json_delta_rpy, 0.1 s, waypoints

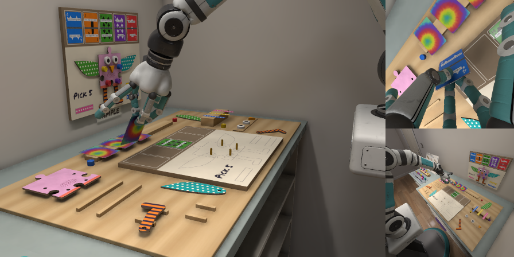R 659 173 125, 42 -3 -91, -89 18 -42, 2, tips 0 -4 147, 102 -33 138, 7 9 147, -7 9 147, -101 -33 138. Base. Camera 171 903 336, 40 -88 -27, -91 -42 0

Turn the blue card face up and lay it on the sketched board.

{"arm": {"position": {"x": -14.4, "y": 16.4, "z": -25.9}, "rotation": {"roll": -5.0, "pitch": 0.8, "yaw": 10.6}, "grip": 0.00, "thumb": {"thumb_x": 0.0, "thumb_y": 4.6, "thumb_z": -2.6}, "index": {"index_x": 0.2, "index_y": 0.0, "index_z": -0.1}, "middle": {"middle_x": -2.2, "middle_y": -3.0, "middle_z": -2.0}, "ring": {"ring_x": 2.1, "ring_y": -3.0, "ring_z": -1.9}, "little": {"little_x": 0.4, "little_y": 0.0, "little_z": 0.4}}, "base": {"forward": 0.1, "left": 0.1, "turn_left": 0.0}}
